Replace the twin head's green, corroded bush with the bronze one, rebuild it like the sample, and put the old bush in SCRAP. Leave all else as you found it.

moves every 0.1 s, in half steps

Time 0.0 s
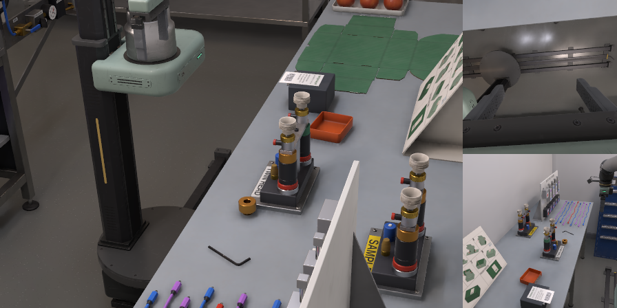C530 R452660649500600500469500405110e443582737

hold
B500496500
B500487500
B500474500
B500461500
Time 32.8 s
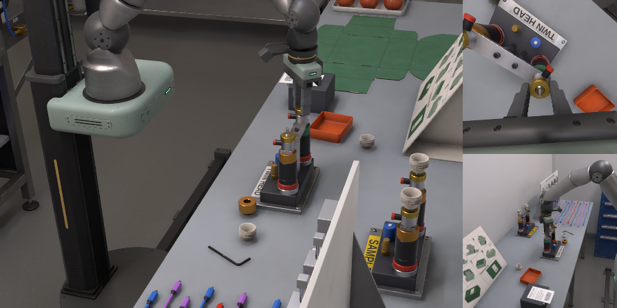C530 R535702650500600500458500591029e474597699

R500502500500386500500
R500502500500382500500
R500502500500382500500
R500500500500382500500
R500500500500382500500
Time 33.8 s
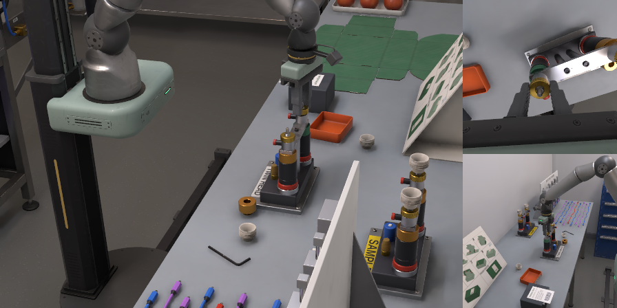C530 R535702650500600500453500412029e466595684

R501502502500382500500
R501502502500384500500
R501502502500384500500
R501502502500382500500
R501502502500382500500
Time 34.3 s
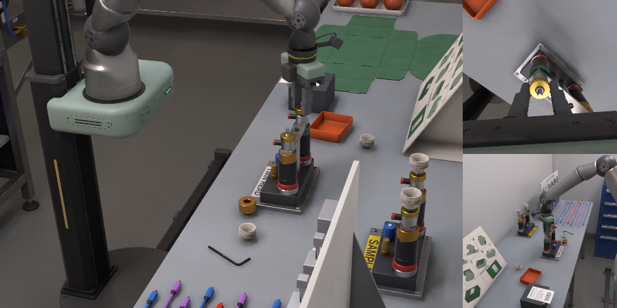C530 R535702650500600500558500419029e463596676

R501502502500382500500
R501502502500384500500e483508462
R501502502502384499500
R501502502502384499500
R501502502500388500500
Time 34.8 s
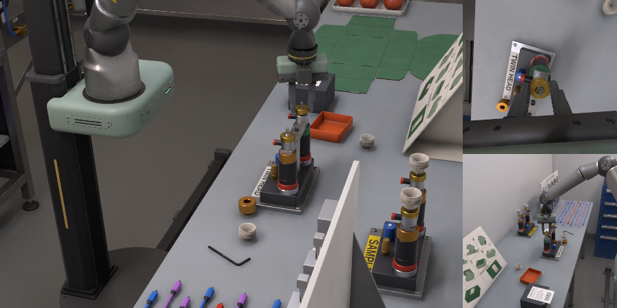C530 R535702650500600500599500516029e459598667

R501502502500416500500
R501502502500450500511
R500502503500476500500
R498500501
hold
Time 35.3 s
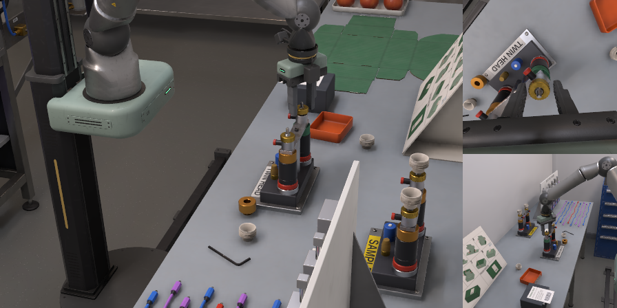C530 R535702651500600500582500557040e457599664

hold
hold
hold
R502500499500550500500
R500500500500598500500
R501500502500614500500
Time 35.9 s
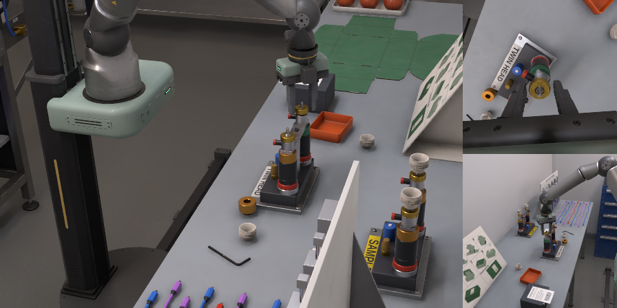C530 R535702650500600500597500524040e459598667

R500500500500616500500
R500500500500618500500
R500500500500618500500
R500500500500616500500
R500500500500616500500
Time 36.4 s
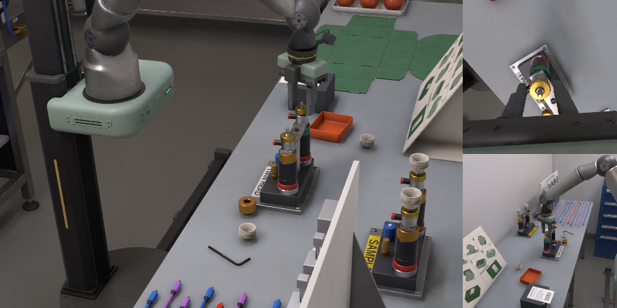C530 R535702650500600500564500423040e462596675

R500500500500616500500
R500500500500616500500
R500500500500616500500
R500500500500616500500
R500500500500616500500
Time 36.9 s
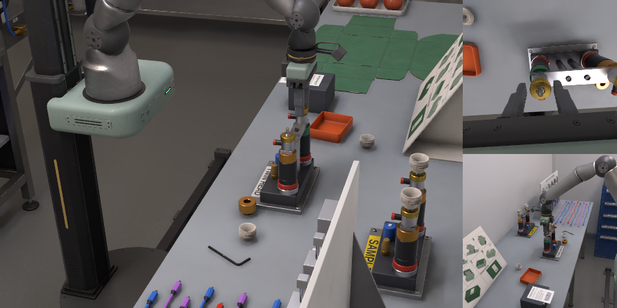C530 R535702650500600500460500408040e466595683

R500500500500618500500
R500500500500618500500
R500500500500616500500
R500500500500616500500
R500500500500616500500
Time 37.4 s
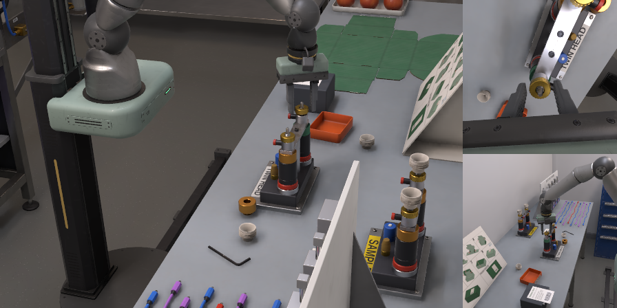C530 R535702650500600500400500496040e470595691

R500500500500616500500
R500500500500610500500
R500500500500582500500
R500500500500550500460
R500500500500524500500
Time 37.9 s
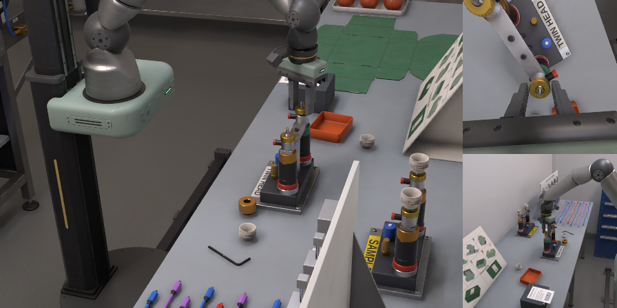C530 R535702650500600500431500572030e473597697

hold
hold
R500500500500492500500
R500500500500450500500
R500500500500406500500
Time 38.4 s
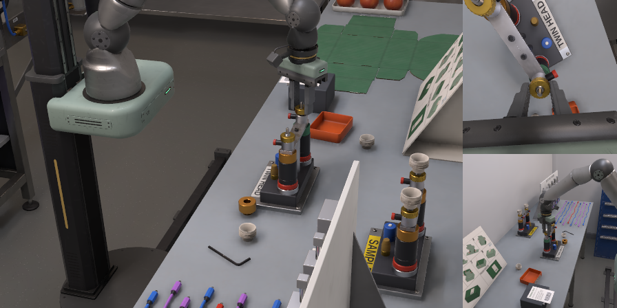C530 R535702650500600500422500563029e473596696

R500500500500386500500
R500500500500384500500
R500500500500384500500
R500500500500384500500
R500500500500382500500
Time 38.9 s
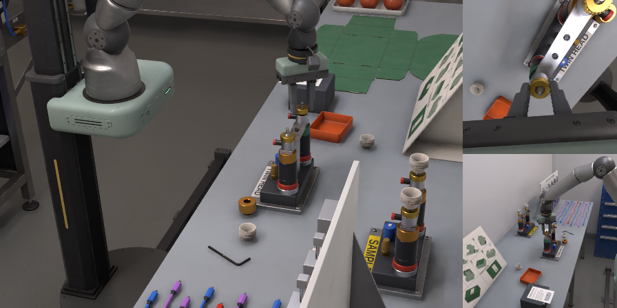C530 R535702650500600500408500460029e468595688

R500500500500382500500
R500500500500384500500
R501500502500384500500
R501500502500384500500
R501500502500382500500
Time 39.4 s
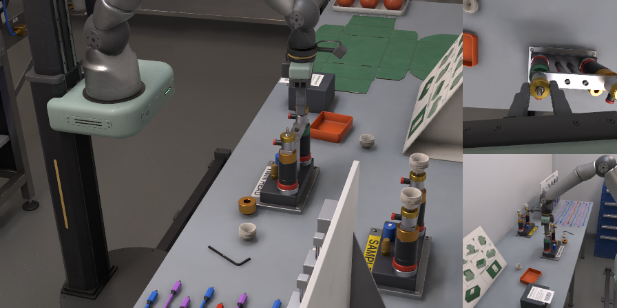C530 R535702650500600500495500400029e465595681

R501500502500382500500
R501500502500384500500
R501500502500384500500
R501500502500382500500
R501500502500384500500
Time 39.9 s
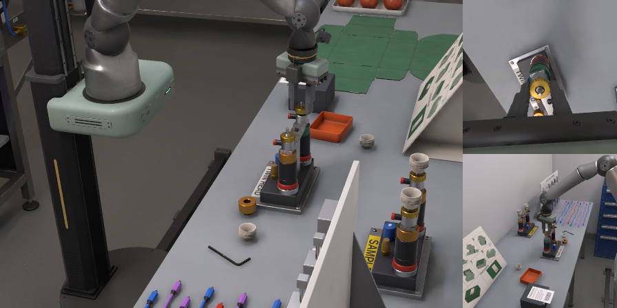C530 R535702650500600500588500452029e461596673

R501500502500384500500e484510464
R500500503500384500500
R500500503500388500500
R501498502500416500500
R501496502503450500500
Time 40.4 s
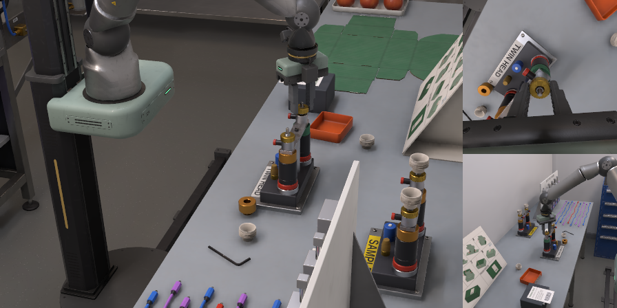C530 R535702650500600499588500548029e458598665

R498496501503476500500
hold
hold
hold
R500488500500504500500
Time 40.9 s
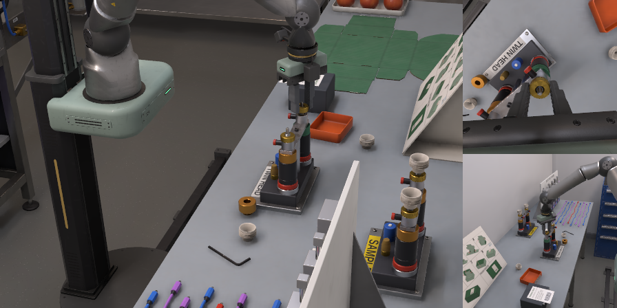C530 R535701650500600500582500557029e457599664

R501474502500508500500
R500458503500520500500
R499452506500532500500
R496466518500540500500
R495490532500550500500
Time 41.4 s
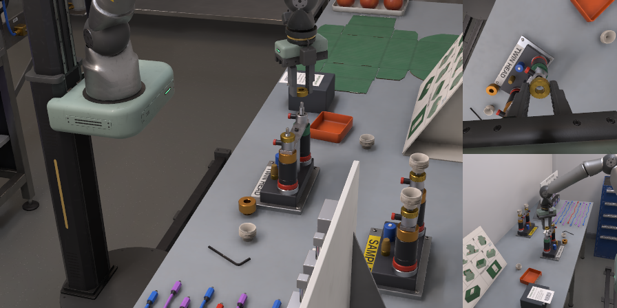C530 R535692653500600500595500533029e454595669

R492518547498566501500
R492540557500584500500
R491554560500596500500
R489562557500600500500
R489568554500602500500
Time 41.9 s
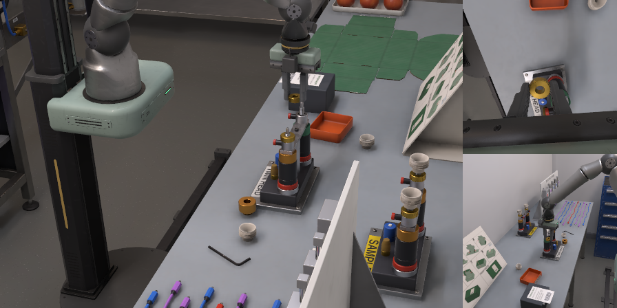C530 R532705668500600500587500451029e459592679

R491570550500604500500
R493574546500604500500
R494576541500602500500
R494580535500604500500
R495580529500600500500
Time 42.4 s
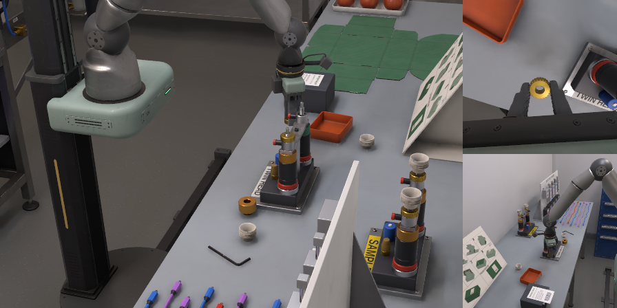C530 R530726680500600500507500400029e471597688

R496576521500582500500
R497570512500560500500
R498554507502532499500
R500534503502512499500
R500516500
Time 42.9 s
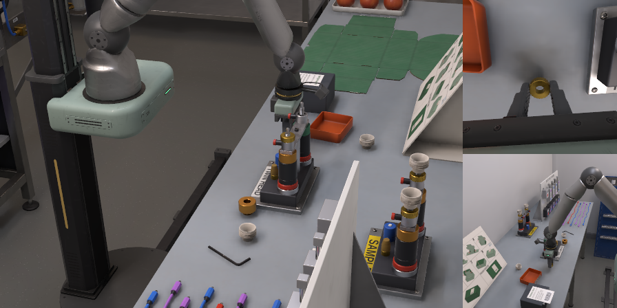C530 R530741682500600500469500405029e482606692

hold
hold
hold
R500506500
R500514500
R500518500
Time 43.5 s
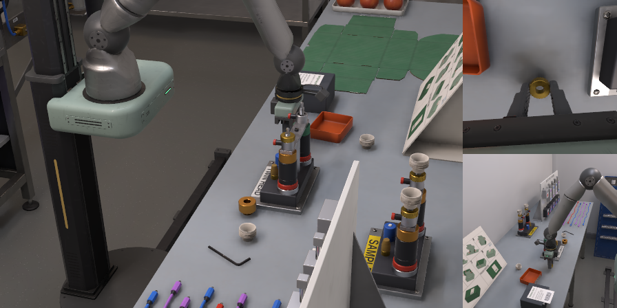C530 R530743682500600500469500405029e483607691

R500518500
R500516500
R500512500500500500515
hold
R500502500
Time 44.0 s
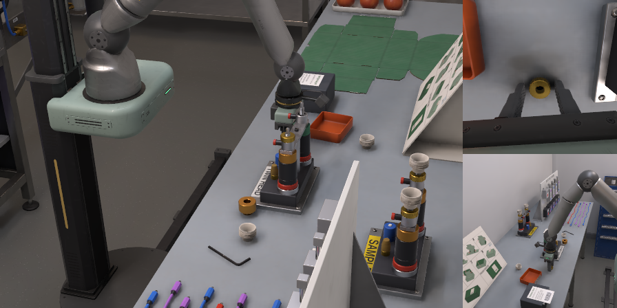C530 R530746682500600500469500405044e485609691

hold
hold
hold
R500484500
R500468500
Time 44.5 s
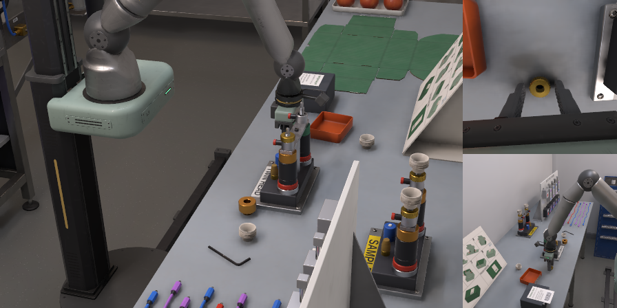C530 R530744682500600500469500405044e485608691

R499446498500504500500
R499428498500514500500
R499410496500538500500
R500400490498562501500
R499396483498584501500
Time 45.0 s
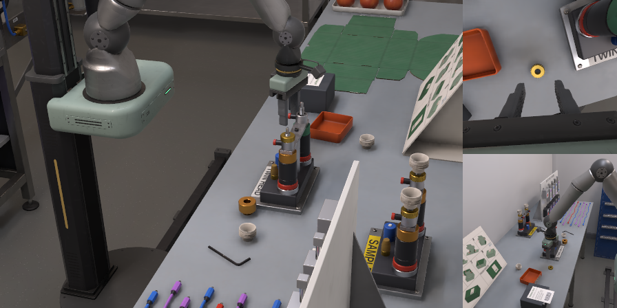C530 R529721681500600500438500422044e473596697

R497398477500598500500
R497400467500602500500
R498404456500604500500
R497412444500604500500
R495422432500604500500
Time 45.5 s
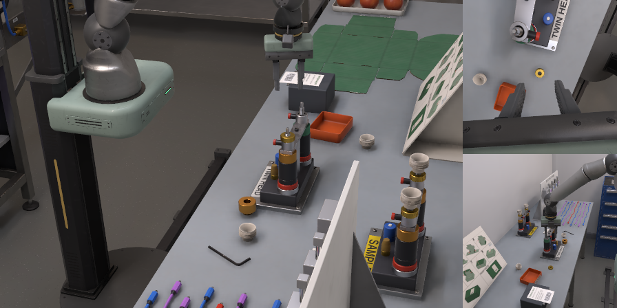C530 R528695669500600500400500508044e461588703

R494436418500604500500
R494450408500604500500
R495468400500604500500
R494484395500604500500
R493502394500604500500
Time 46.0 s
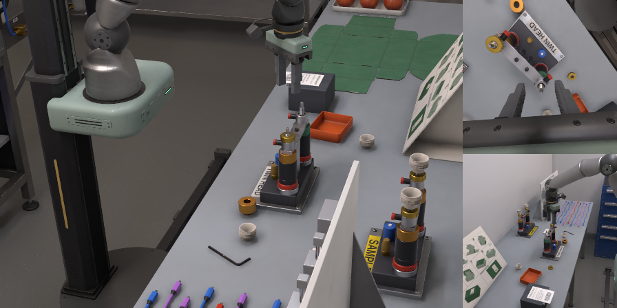C530 R527685642500600500453500588044e464590699

R491514395500602500500
R493526404500596500500
R494534418500586500500
R495540442497562500500
R496542465497540500500
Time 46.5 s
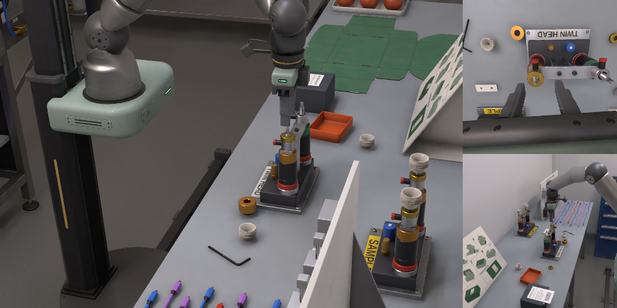C530 R525694621500600500527500596044e477601691

R499544486500526500500
R501544494500516500500
R500536500500508500500
R501524502
R500514500
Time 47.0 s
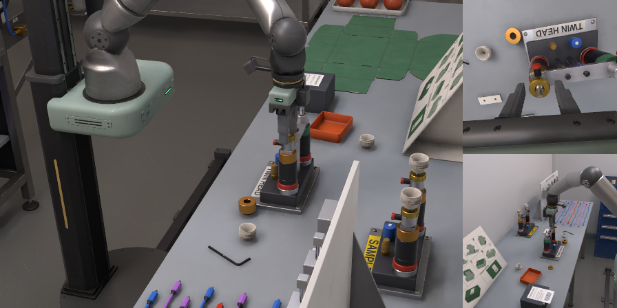C530 R525703619500600501538500593044e481606689

R500506500499500498460
R500502500499500498460
R500500500500500500460
R500500500500500500490
R500500500500500500490
R500500500500500500490
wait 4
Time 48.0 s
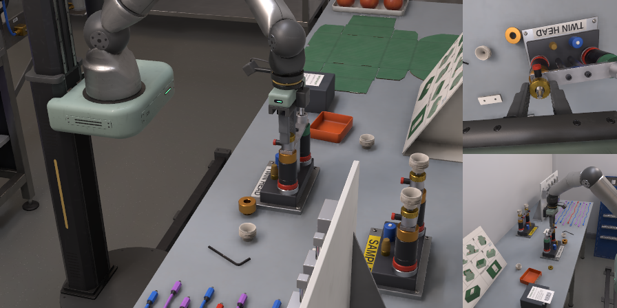C530 R525703619500600500538500593029e481606689

R500500500500450500500
R500500500500402500500
R500500500500384500500
R500500500498382501500
R500500500498382501500
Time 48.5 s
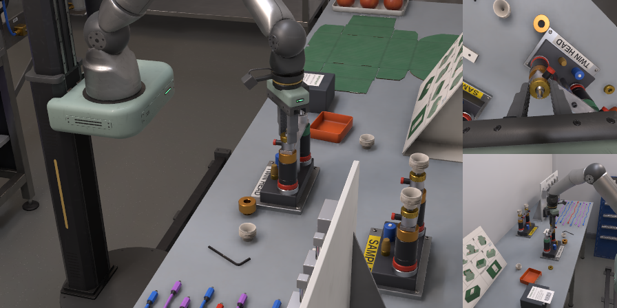C530 R525703619500600500449500586029e477603683

R500500500500382500500
R500500500500382500500
R500500500500384500500
R500500500500384500500
R500500500500384500500
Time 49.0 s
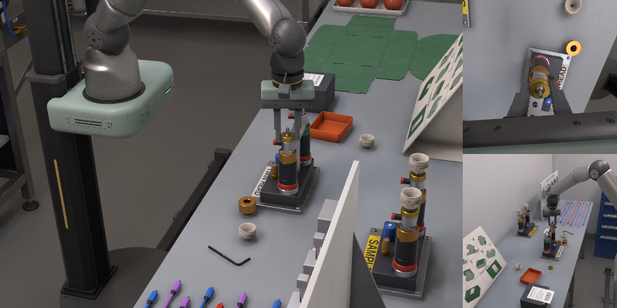C530 R525703619500600500400500493029e470601677

R500500500500384500500
R500500500500384500500
R500500500500382500500
R500500500500382500500
R501500502500384500500
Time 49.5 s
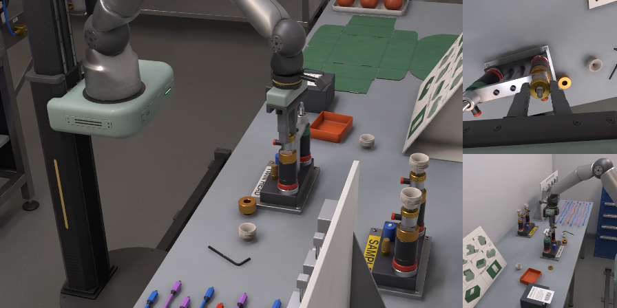C530 R525703619500600500463500407029e464600670

R501500502500384500500
R501500502500382500500
R500500500500382500500
R500500500500384500500
R501500502500384500500
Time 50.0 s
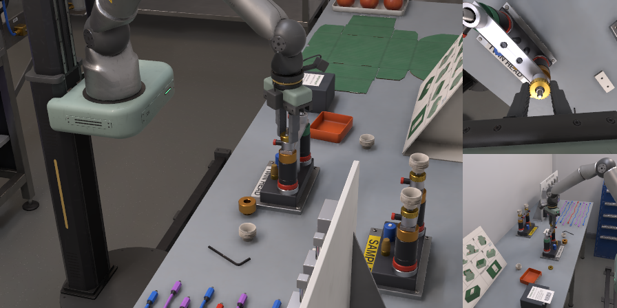C530 R525703619500600500566500425029e459600663

R501500502500384500500
R501500502500382500500
R501500502500382500500
R501500502500388500500
R501500502500418500500
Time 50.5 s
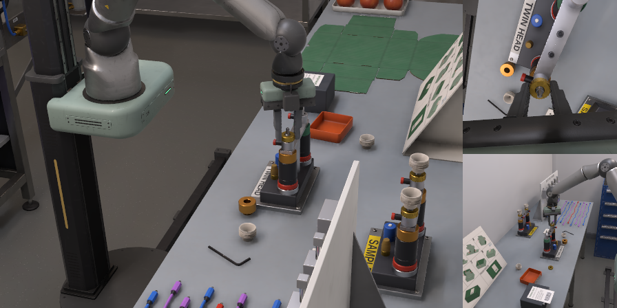C530 R525703619500600500598500522029e454602656

R501500502500450500510
R501500502500476500500
hold
hold
hold
hold
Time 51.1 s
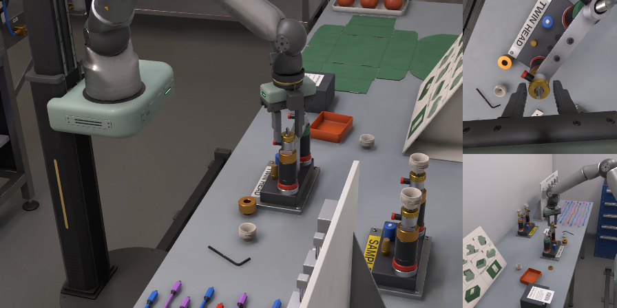C530 R525703620500600500593500537039e453603654

R499500498500550500500
R499500498500600500500
R501500502500616500500
R500500500500616500500
R500500500500616500500
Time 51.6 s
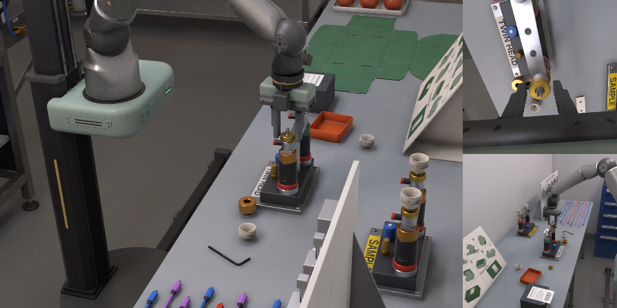C530 R525703619500600500586500448039e457601660

R500500500500616500500
R500500500500616500500
R500500500500618500500
R500500500500618500500
R500500500500616500500
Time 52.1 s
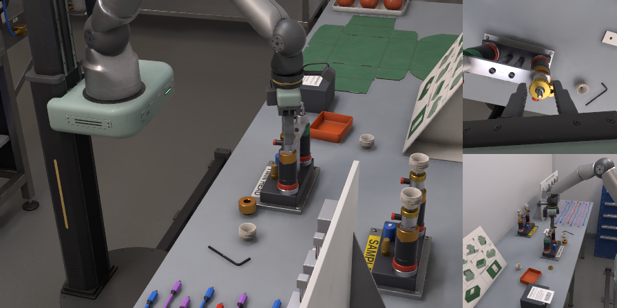C530 R525703619500600500491500400039e462600667

R500500500500616500500
R500500500500616500500
R500500500500616500500
R500500500500618500500
R500500500500616500500
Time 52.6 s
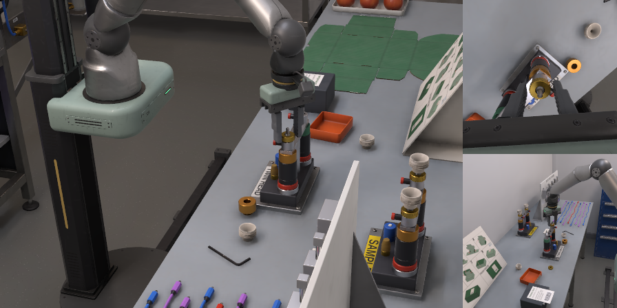C530 R525703619500600500407500464039e468600674

R500500500500616500500
R500500500500618500500
R501500502500616500500e518504519
R501500502500616500500
R500500500500616500500
